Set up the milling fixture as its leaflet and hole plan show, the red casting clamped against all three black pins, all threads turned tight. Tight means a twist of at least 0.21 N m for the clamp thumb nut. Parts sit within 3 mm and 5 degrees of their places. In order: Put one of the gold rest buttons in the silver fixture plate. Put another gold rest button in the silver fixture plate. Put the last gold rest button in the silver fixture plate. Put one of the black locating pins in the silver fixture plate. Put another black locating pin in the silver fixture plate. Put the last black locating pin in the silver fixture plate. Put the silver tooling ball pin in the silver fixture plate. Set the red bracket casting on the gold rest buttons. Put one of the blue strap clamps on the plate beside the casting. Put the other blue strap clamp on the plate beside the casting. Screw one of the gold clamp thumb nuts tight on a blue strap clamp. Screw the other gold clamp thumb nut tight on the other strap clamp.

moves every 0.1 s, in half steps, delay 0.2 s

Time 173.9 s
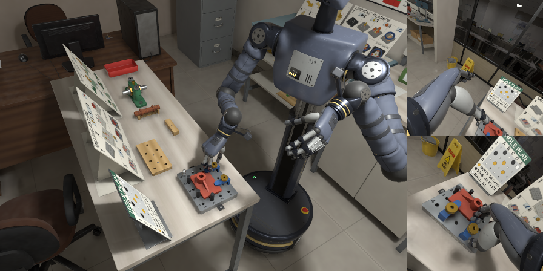C543 R521734458501600500425501434043t511518624i526576625m507575625r490541559l478540553e537710552 L569644406418556513516501599096t515512623i521394624m504394625r487393622l472396602e664677408

R500484500t501500500r500500502l500500502
R500472500l501499502
R500480500r500500502l501499503
R500492500m499500500r500500502
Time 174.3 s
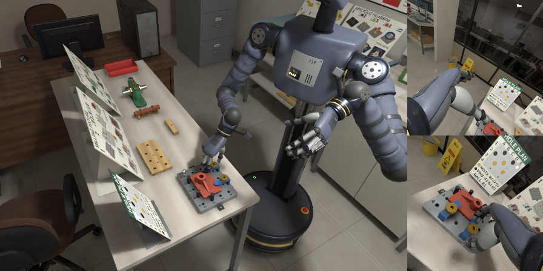C543 R521733458501600500425501434045t514517625i524577626m507577625r490541563l478540557e537710552 L569644406418556513516501599096t515512623i521394624m504394625r487393622l472396602e664677408

hold
Rr500499501
R498496501
R498474504497500499500
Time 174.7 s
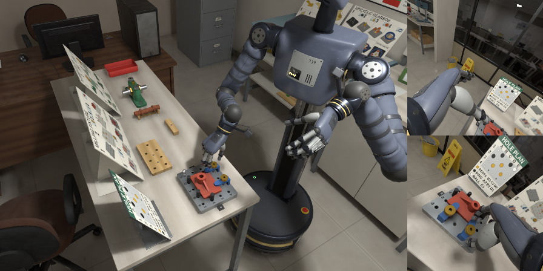C543 R521730458501600500425501434045t515517624i524577626m506577625r490541565l479539560e536709551 L569644406418556513516501599096t515512623i521394624m504394625r487393622l472396602e664677408

R496448512491500494500e484492505
R492430531478500481500e483492537
R486426549466500469500e492494569
R484436560460500464500
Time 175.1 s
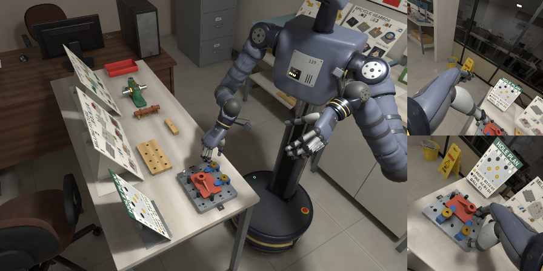C543 R520722460505600495425500434045t515517624i524577626m506577625r490540566l479539560e535709551 L569644406418556513516501599096t515512623i521394624m504394625r487393622l472396602e664677408

R483450563459500462500
R486464556462500467500
R489478545467500471500
R491492534474500478500
